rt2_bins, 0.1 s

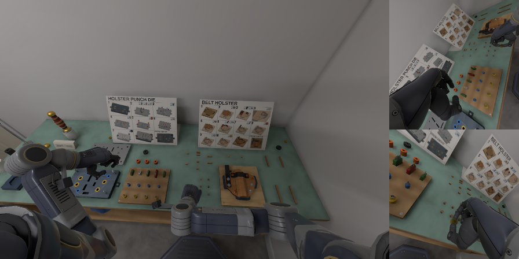R 316 45 59, 0 0 -100, 99 -16 0, 5, tips 18 32 106, 18 60 109, 6 44 63, -10 41 57, -22 41 51. L 359 356 233, 0 0 -100, -78 63 0, 10, tips 17 -29 107, 18 -65 108, 6 -44 74, -10 -40 66, -22 -39 59. Base. Head 3 48. Camera 111 5 769, 67 3 -74, 5 -100 0

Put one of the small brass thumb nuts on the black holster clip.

0 128 128 129 128 128 128 255 128 128 128 128 128 128 128 129 127 128 129 127 128 128 128 128 128 128 128 128 128 227 128 128 128 128 128 128 128 128 128 128 128 128 128 128 128 128 128 128 128 128
